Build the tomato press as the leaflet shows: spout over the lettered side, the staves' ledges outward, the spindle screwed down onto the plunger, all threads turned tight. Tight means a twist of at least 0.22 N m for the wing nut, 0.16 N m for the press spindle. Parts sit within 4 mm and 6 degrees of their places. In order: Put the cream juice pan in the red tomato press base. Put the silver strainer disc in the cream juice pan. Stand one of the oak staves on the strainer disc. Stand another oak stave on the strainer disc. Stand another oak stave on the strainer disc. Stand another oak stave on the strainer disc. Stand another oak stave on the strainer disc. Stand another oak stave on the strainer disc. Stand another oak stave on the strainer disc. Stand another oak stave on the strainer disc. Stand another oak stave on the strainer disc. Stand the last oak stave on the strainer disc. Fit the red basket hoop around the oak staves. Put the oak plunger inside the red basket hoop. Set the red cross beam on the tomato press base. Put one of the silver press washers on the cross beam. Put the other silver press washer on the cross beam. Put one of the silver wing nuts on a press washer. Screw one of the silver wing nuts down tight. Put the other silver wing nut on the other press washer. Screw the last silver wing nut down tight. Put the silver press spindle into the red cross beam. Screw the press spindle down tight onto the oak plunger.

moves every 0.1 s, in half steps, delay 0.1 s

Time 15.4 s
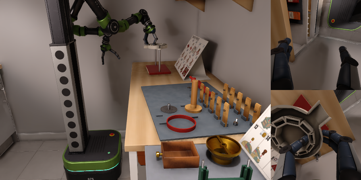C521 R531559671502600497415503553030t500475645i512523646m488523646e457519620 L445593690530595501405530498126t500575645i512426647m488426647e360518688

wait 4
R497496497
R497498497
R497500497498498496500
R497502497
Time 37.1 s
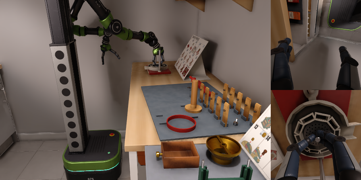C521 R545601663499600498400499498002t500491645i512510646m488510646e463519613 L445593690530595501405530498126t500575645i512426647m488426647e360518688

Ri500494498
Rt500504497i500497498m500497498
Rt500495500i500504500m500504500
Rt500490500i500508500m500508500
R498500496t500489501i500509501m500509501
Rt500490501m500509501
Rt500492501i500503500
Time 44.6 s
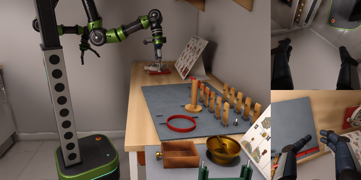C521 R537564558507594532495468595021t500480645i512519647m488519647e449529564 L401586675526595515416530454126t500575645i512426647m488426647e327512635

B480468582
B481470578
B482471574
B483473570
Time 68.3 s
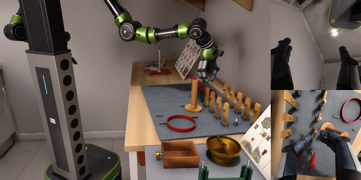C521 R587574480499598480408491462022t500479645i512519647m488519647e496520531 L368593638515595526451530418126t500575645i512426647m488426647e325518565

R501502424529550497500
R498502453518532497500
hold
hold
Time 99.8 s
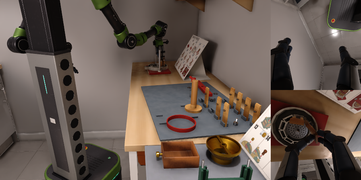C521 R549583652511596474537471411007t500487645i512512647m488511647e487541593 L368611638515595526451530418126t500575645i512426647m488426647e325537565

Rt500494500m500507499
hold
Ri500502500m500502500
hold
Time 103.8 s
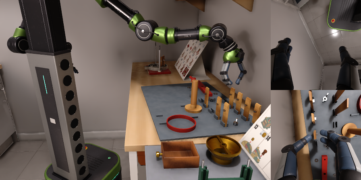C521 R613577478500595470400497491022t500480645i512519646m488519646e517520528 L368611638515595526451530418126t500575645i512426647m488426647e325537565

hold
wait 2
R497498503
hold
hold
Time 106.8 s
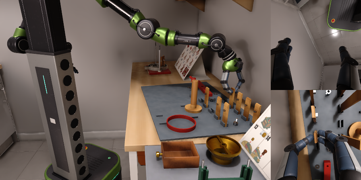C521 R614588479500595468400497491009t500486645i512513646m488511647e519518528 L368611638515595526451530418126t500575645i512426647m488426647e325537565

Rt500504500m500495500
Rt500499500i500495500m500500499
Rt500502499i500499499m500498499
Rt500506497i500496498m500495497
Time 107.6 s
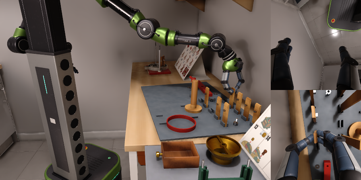C521 R614587479500595468400497491003t500489645i512510646m488509647e519518528 L368611638515595526451530418126t500575645i512426647m488426647e325537565

R492454506500498500500
R479444513498496501500
R464442524498490501500
R447440535496486502500
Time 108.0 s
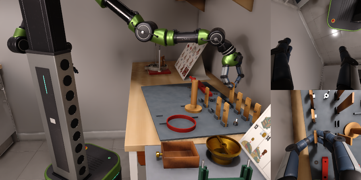C521 R612579480501595468401497489003t500489645i512510646m488509647e514524530 L368611638515595526451530418126t500575645i512426647m488426647e325537565

R432438544496482502500
R418434554496480502500
R407430563495478504500
R400426572495474504500
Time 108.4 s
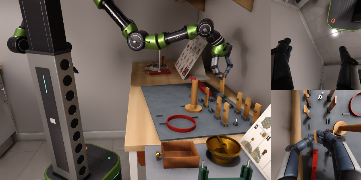C521 R600568489504594466403496478003t500489645i512510646m488509647e502536536 L368611638515595526451530418126t500575645i512426647m488426647e325537565

R393422582493472505500
R388424595493470505500
R385426604493468505500
R386434617493466505500
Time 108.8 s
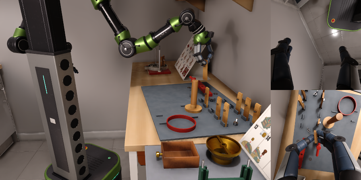C521 R581555504509592463408494461003t500489645i512510646m488509647e490545544 L368611638515595526451530418126t500575645i512426647m488426647e325537565

R390440626493466505500
R396452635492466506500
R403464642492466506500
R410478648493468505500
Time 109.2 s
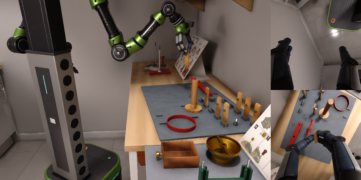C521 R564546527516591460418489443003t500489645i512510646m488509647e478551552 L368611638515595526451530418126t500575645i512426647m488426647e324537565

R417488654493468505500
R426500659495470504500
R434508662495470504500
R441518664495470504500
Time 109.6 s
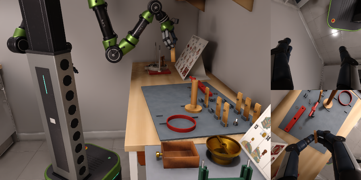C521 R551545553521589460430485430003t500489645i512510646m488509647e467554559 L368611638515595526451530418126t500575645i512426647m488426647e325537565

R448526665495472504500
R455534666495472504500
R459538667494474502500
R464544667496474502500
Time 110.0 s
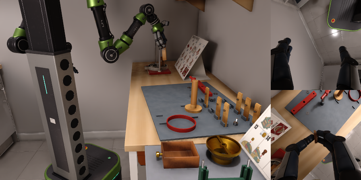C521 R543549578526588460441482421003t500489645i512510646m488509647e461555562 L368611638515595526451530418126t500575645i512426647m488426647e325537565

R466548666496474502500
R470550667497474503500
R473554668497476503500
R473556669496476502500m500490496
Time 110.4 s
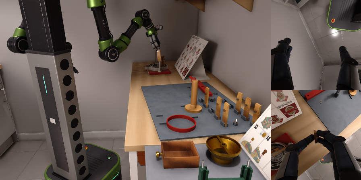C521 R538557606530587462454478414003t500489645i512510646m488509647e460555567 L368611638515595526451530418126t500575645i512426647m488426647e325537565

R475558669496476502500
R476558666496476502500
R480558660496478502500
R490558643498482501500
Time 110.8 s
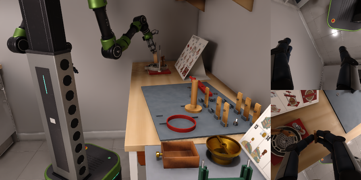C521 R534568638535586463467474409003t500489645i512510646m488509647e464552579 L368611638515595526451530418126t500575645i512426647m488426647e325537565

R506556619501484502500
R518548584
R523536551503494501500
R520524526
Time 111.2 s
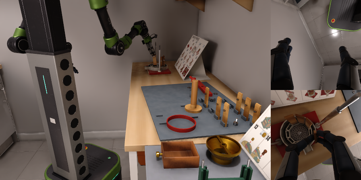C521 R536576655536586465474473407003t500489645i512510646m488509647e467549588 L368611638515595526451530418126t500575645i512426647m488426647e325537565

hold
hold
hold
hold
hold
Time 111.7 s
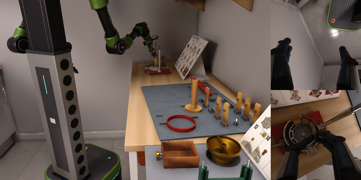C521 R537578656537586465474474407003t500489645i512510646m488509647e468549589 L368611638515595526451530418126t500575645i512426647m488426647e325537565

hold
R500498496
hold
hold
hold
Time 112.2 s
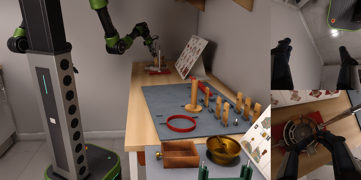C521 R538578656537586465474474407003t500489645i512510646m488509647e468549589 L368611638515595526451530418126t500575645i512426647m488426647e325537565

hold
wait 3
R504500498496500502500
R507502497495498504500
R508504499495498504500
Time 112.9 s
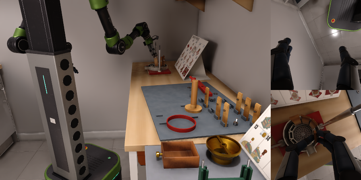C521 R538578656536586464475472407003t500489645i512510646m488509647e469548589 L368611638515595526451530418126t500575645i512426647m488426647e325537565

R504504500
hold
R500502500
R498502501
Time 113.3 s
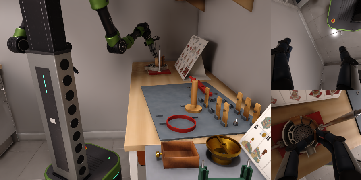C521 R539579656535586463476471408003t500489645i512510646m488509647e470548590 L368611638515595526451530418126t500575645i512426647m488426647e325537565

hold
R496502502
R496502502
R494502500
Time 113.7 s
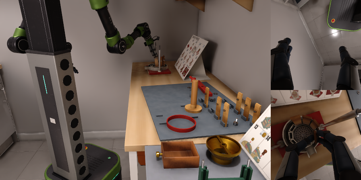C521 R539580657535586463476471408003t500489645i512510646m488509647e470548590 L368611638515595526451530418126t500575645i512426647m488426647e325537565

R492500497
R494502490501500502500t500508497i500492497
R498502486502502504500
R501502487
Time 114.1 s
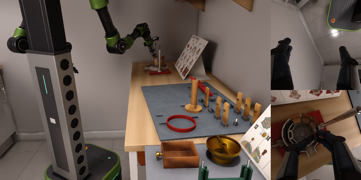C521 R538580656534587464476471408003t500489645i512510646m488509647e469548589 L368611638515595526451530418126t500575645i512426647m488426647e325537565

R501500491502502504500
hold
hold
hold
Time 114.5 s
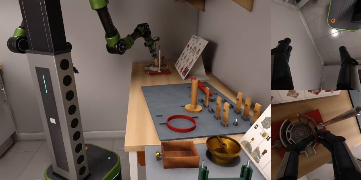C521 R538581655533587464475471408003t500489645i512510646m488509647e469548589 L368611638515595526451530418126t500575645i512426647m488426647e325537565

R504502490501502508500
R511506480504502516500
R514512477503504518500
R511516480504502516500
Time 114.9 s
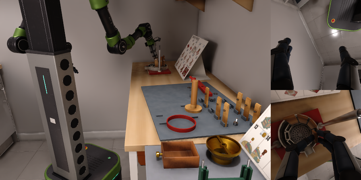C521 R539581653528589465476471407003t500489645i512510647m488508647e470548589 L368611638515595526451530418126t500575645i512426647m488426647e325537565

R506514489502502510500
R501512493
hold
hold
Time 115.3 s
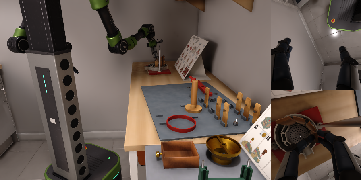C521 R540584651522591466477471407003t500489644i512511647m488509647e472548588 L368611638515595526451530418126t500575645i512426647m488426647e325537565

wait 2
Rt500505498i500493497m500493497
Rt500502499i500497499m500497499
R499500498t500499500i500501500m500501500
Rt500498500i500502500m500502500
Rt500497500i500503500m500503500
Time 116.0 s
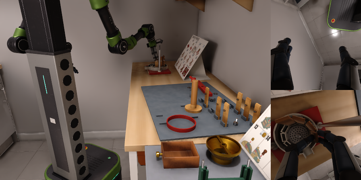C521 R540584651522591466477471407006t500488645i512512647m488510647e472548588 L368611638515595526451530418126t500575645i512426647m488426647e325537565

Rt500496500i500504500m500504500
Rt500492501i500507500m500509500
Rt500495501i500505500
Rm500505500
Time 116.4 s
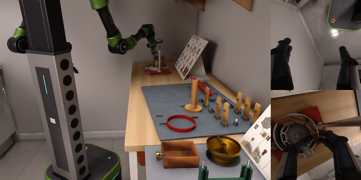C521 R540584651522591465477471407017t500482645i512517647m488516647e472548588 L368611638515595526451530418126t500575645i512426647m488426647e325537565

Rt500499500
hold
R499488498
R499478498
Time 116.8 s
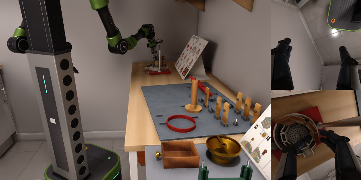C521 R540584651522591465477471407021t500480645i512519647m488519647e472548588 L368611638515595526451530418126t500575645i512426647m488426647e325537565

R499466498
R497462499
R495464493
R492468486
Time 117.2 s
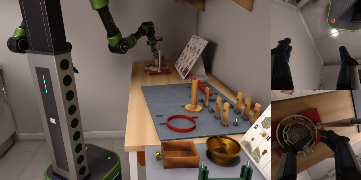C521 R540578651522591466477471407021t500480645i512519647m488519647e473548589 L368611638515595526451530418126t500575645i512426647m488426647e325537565

R485464463
R478454438500502500500
R481448402501508502500
R491450376501512502500
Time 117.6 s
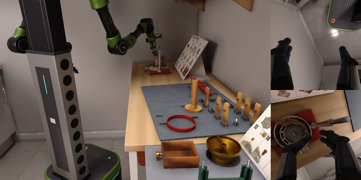C521 R537571642522591466475471407021t500480645i512519647m488519647e470550584 L368611638515595526451530418126t500575645i512426647m488426647e325537565

R511464356500518504500
R532480348500522506500
R548496345500526506500
R559504345500528506500
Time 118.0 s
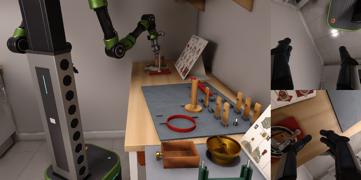C521 R541567617515592465466472410021t500480645i512519647m488519647e469553574 L368611638515595526451530418126t500575645i512426647m488426647e325537565

R564510347502530506500
R569516350502530506500
R571520353504530505500
R576524355504530505500
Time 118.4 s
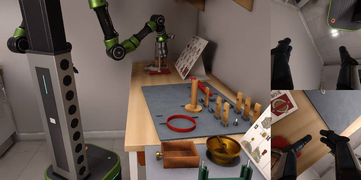C521 R553569591505594465451472417021t500480645i512519647m488519647e471553567 L368611638515595526451530418126t500575645i512426647m488426647e325537565

R579528358503532503500
R584536365505532502500
R589546380505530502500
R592556405505528502500
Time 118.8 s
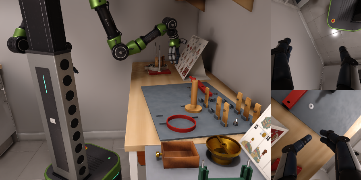C521 R567575568496595468437473427021t500480645i512519647m488519647e479551562 L368611638515595526451530418126t500575645i512426647m488426647e325537565

R588566450504522500500
R579572493502516499500
R558562524502510499500
R536546535
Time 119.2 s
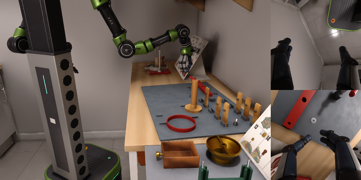C521 R580586562491595471430473434021t500480645i512519647m488519647e487548561 L368611638515595526451530418126t500575645i512426647m488426647e325537565

R519524529
hold
hold
R498498501
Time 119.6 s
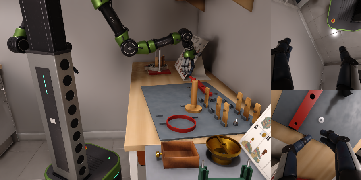C521 R583591566491595471429474435021t500480645i512519647m488519647e491546562 L368611638515595526451530418126t500575645i512426647m488426647e325537565

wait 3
R496498502
hold
R496498502
hold
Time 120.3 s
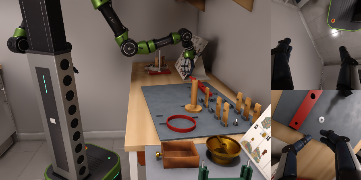C521 R583591566492595471429474434021t500480645i512519647m488519647e491546562 L368611638515595526451530418126t500575645i512426647m488426647e325537565

hold
R498494501 L497496499
R498482501e500486500 L497484499e500486500
R498464501e500468500 L497468499e500468500
R497448499e500452500 L497452499e500452500
